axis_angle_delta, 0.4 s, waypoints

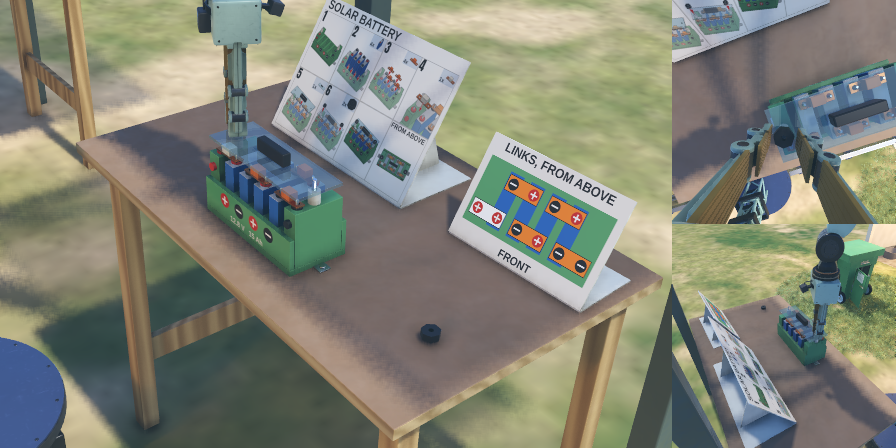R 519 -382 982, 0 1 -100, -45 -89 -1, 40. Base. Camera -319 -1713 1787, 53 65 -55, 79 -61 3

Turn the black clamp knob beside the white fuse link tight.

position: 0.0 0.0 0.2; rotation: 0.00 -0.02 1.00 2.0; gripper: 4.4
